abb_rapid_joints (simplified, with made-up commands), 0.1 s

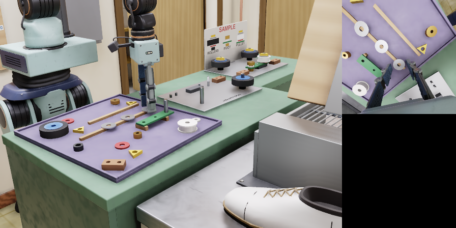R joints 0 35 6 109 -5 37 -55, 500 47 40, 1 1 -100, -90 43 0, 49. Torso joints 427. Base. Camera 1318 -659 417, -67 65 -36, 71 71 -4
MoveAbsJ [-0.3,34.7,6.2,108.5,-5.0,36.6,-55.3], v10, fine, tool0;
g_MoveTo 49.0;
Set_torso [426.9];
Set_base [0.0,0.0,0.0];

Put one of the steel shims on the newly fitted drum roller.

MoveAbsJ [-0.3,35.1,6.2,108.7,-5.1,35.9,-55.3], v30, fine, tool0;
Set_base [-0.1,0.0,0.0];
